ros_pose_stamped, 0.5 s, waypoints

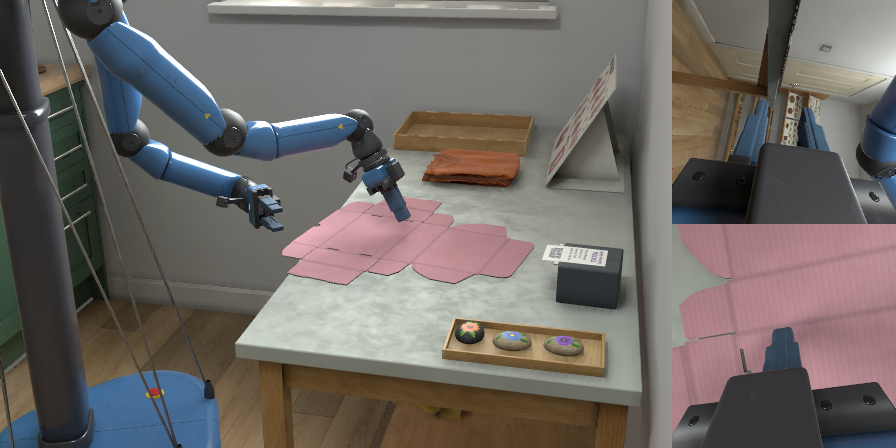R 689 -79 800, 40 -30 -87, -60 -80 0, 0. L 414 51 765, 30 -96 0, 0 0 100, 34. Base. Camera 269 -1942 1530, 13 92 -37, 99 -15 -3
right_pose: {position: {x: 0.6890, y: -0.0788, z: 0.8003}, orientation: {x: 0.917, y: -0.303, z: 0.245, w: 0.082}}
right_gripper: {position: 0.0000}
left_pose: {position: {x: 0.4143, y: 0.0511, z: 0.7654}, orientation: {x: 0.700, y: 0.104, z: 0.107, w: 0.698}}
left_gripper: {position: 0.0344}
base: {forward: 0.0000, left: 0.0000, turn_left: 0.000}

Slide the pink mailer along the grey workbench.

right_pose: {position: {x: 0.6900, y: -0.0814, z: 0.7815}, orientation: {x: 0.917, y: -0.303, z: 0.245, w: 0.082}}
right_gripper: {position: 0.0011}
left_pose: {position: {x: 0.4139, y: 0.0520, z: 0.7661}, orientation: {x: 0.700, y: 0.104, z: 0.107, w: 0.699}}
base: {forward: 0.0001, left: -0.0001, turn_left: 0.000}
